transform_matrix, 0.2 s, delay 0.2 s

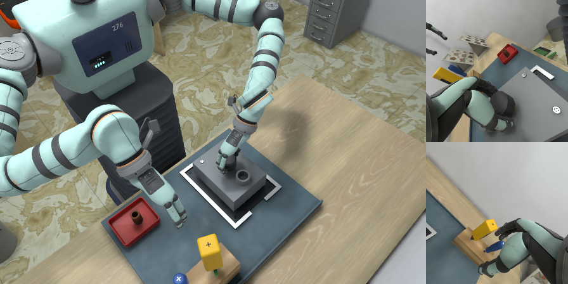R 568 -160 289, 1 2 -100, 100 0 1, 62, tips 12 2 105, 18 77 106, 3 77 105. L 489 82 130, 0 2 -100, -15 99 2, 51, tips 13 -8 105, 18 -71 106, 3 -71 105. Base. Camera 864 -262 877, -49 37 -79, 66 75 -5
right matrix: 0.001 1.000 0.014 0.568 1.000 -0.001 0.018 -0.160 0.018 0.014 -1.000 0.289; gripper: 0.062; thumb: 0.012 0.002 0.105; index: 0.018 0.077 0.106; middle: 0.003 0.077 0.105
left matrix: -0.988 -0.153 -0.003 0.489 -0.153 0.988 0.023 0.082 -0.001 0.023 -1.000 0.130; gripper: 0.051; thumb: 0.013 -0.008 0.105; index: 0.018 -0.071 0.106; middle: 0.003 -0.071 0.105
base: 0.000 0.000 0.000

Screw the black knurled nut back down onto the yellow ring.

right matrix: 0.001 1.000 0.014 0.568 1.000 -0.001 0.017 -0.160 0.017 0.014 -1.000 0.289; thumb: 0.013 0.002 0.104; index: 0.018 0.077 0.105
left matrix: -0.568 -0.823 -0.011 0.486 -0.823 0.568 0.004 0.080 0.003 0.012 -1.000 0.131
